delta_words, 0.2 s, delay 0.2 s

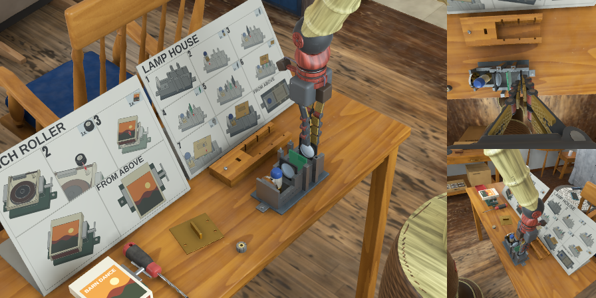R 153 1095 1260, 0 100 -1, 69 1 72, 3. Base. Camera 1206, -3 67 75, 100 4 0

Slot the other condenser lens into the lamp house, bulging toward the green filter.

R right 1 down 16 near 1 tipaway 0 open 15 B500500500
